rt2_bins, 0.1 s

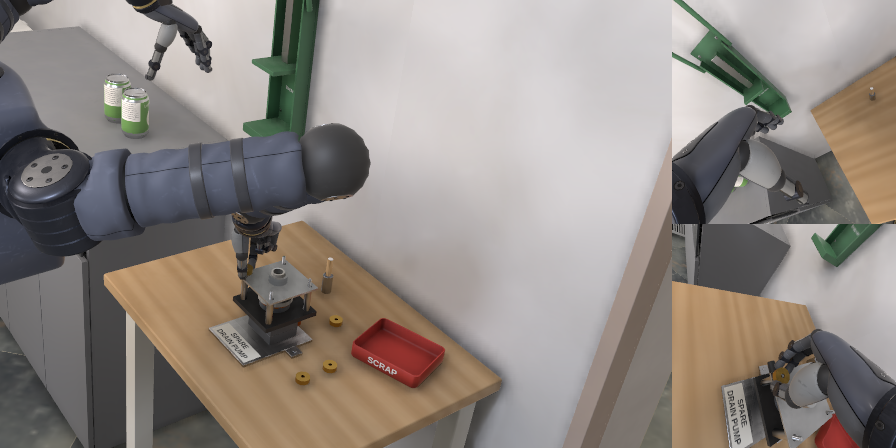R 456 -92 133, 0 0 -100, 70 71 0, 16, tips 16 32 124, 23 62 125, 5 63 125, -10 41 57, -21 41 52. L 478 181 403, 0 0 -100, -100 0 0, 96, tips 15 12 123, 21 -106 124, 4 -106 125, -13 -107 122, -28 -104 102. Camera -302 -1082 958, 61 62 -50, 76 -64 12

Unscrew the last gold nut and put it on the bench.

0 128 128 128 128 128 136 252 128 128 128 128 128 128 128 128 128 128 128 128 128 128 128 128 128 128 128 128 128 0 128 128 128 128 128 128 128 128 128 128 128 128 128 128 128
